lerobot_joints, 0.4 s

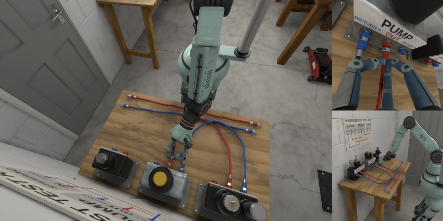R joints -5 35 120 36 -34 65, 593 -28 951, 73 -26 -63, -23 -96 13, 3, tips 0 -19 144, 4 3 147, -5 3 147. Torso joints 312. Base. Camera 740 57 1631, -45 -22 -86, -29 95 -8
{"j1.pos": -5.1, "j2.pos": 35.2, "j3.pos": 119.9, "j4.pos": 36.3, "j5.pos": -33.8, "j6.pos": 64.8, "grip.pos": 2, "thumb_x.pos": 0.0, "thumb_y.pos": -19.0, "thumb_z.pos": 143.9, "index_x.pos": 4.0, "index_y.pos": 2.7, "index_z.pos": 147.0, "middle_x.pos": -4.7, "middle_y.pos": 2.8, "middle_z.pos": 147.0, "t1.pos": 311.5, "forward.pos": 0.0, "left.pos": 0.0, "turn_left.pos": 0.0}

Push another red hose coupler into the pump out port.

{"j1.pos": -4.8, "j2.pos": 36.9, "j3.pos": 116.1, "j4.pos": 37.9, "j5.pos": -32.3, "j6.pos": 62.8, "grip.pos": 34, "thumb_x.pos": 0.0, "thumb_y.pos": 12.3, "thumb_z.pos": 123.5, "index_x.pos": -37.3, "index_y.pos": -21.0, "index_z.pos": 97.2, "middle_x.pos": 36.7, "middle_y.pos": -21.4, "middle_z.pos": 97.9, "t1.pos": 311.7, "forward.pos": 0.0, "left.pos": 0.0, "turn_left.pos": 0.0}
